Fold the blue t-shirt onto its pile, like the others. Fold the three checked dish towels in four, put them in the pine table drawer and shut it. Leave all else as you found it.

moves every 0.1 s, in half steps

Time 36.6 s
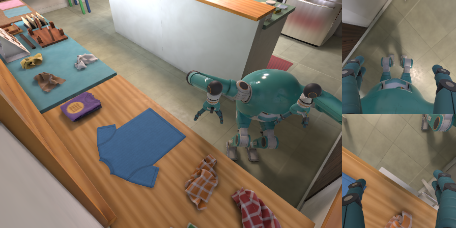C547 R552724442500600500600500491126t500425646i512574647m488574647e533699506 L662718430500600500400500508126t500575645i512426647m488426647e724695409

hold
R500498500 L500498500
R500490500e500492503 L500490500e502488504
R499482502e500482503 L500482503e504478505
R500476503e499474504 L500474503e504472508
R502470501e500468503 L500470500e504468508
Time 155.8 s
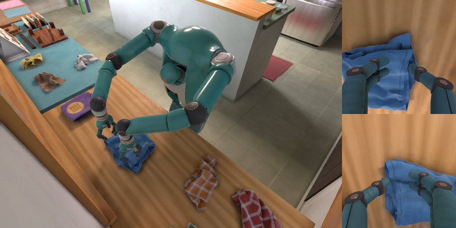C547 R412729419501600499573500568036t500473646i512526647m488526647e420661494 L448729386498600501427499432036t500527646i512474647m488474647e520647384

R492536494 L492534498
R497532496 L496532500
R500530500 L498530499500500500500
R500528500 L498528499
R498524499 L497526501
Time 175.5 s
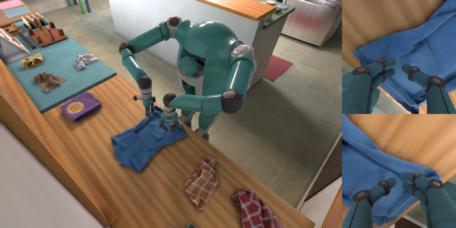C547 R464732462502600497511503599010t500487644i512514646m488514646e432666531 L495732432496600503400496493006t500511643i512488645m488487645e557645397

R519528503t500515494i500489496m500489496 L499530515500502500500t500492497i500507498m500507498
R517526502t500501500i500499500m500499500 L498528512t500507503i500496502m500497502
R512524502t500493503i500504502m500504502 L500526513i500496502
R511522504m500506503 L501522514t500507503
R511516504 L502516513i500498501
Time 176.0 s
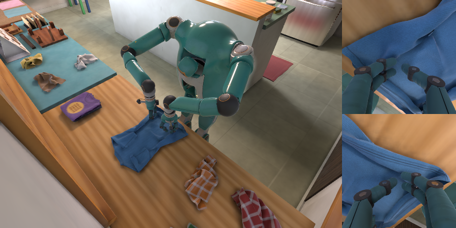C547 R469739463503600497511503599009t500487645i512513646m488513646e434671530 L495739436496600503400497494010t500514645i512487646m488487646e554650398

R511512506 L506512510
R511506508501500498500 L510508510
R514502512 L514504512501500498500
R515500518501500498500 L516500513
R517500519501500498500 L516500516503500499500
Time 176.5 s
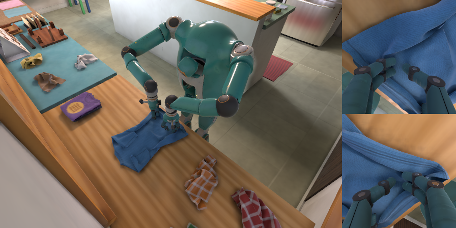C547 R472741466504600497511502599012t500485645i512514646m488514647e434672531 L498741439497600504400497494011t500515645i512486646m488487646e555651398

R519500519501500498500 L520500518503500499500
R521500520 L522500519
R522500523503500499500 L523500520501500498500
R522500523 L525500521502500496500
R522500523502500496500 L525500521
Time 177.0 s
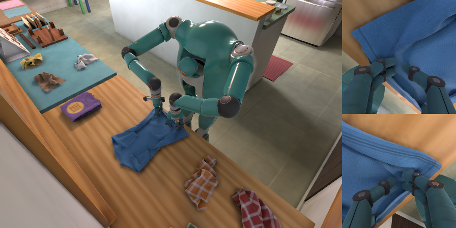C547 R478741472505600498511501599012t500485645i512514646m488514647e434673533 L504741444498600505400499494011t500515645i512486646m488487646e556652398

R522500523 L523502521501500498500
R522500523 L523502521501500498500
R520502522503500499500 L522500519503502499500
R518500521 L521500516504500497500e503496499
R517500519501500498500 L519500515
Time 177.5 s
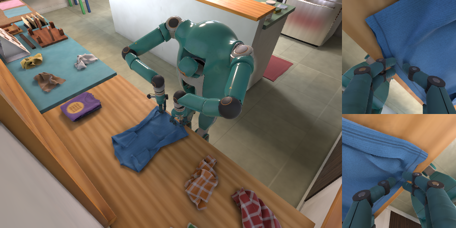C547 R484741478506600500511500599012t500485645i512514646m488514647e434675535 L510741450500600507400500494011t500515645i512486646m488487646e558652397

R512500516501500498500 L516500513501500498500
R508502514502500496500 L513500509
R506500510 L509500505501500498500
R503498506503500499500 L505500503
R497494505 L504494500501500498500
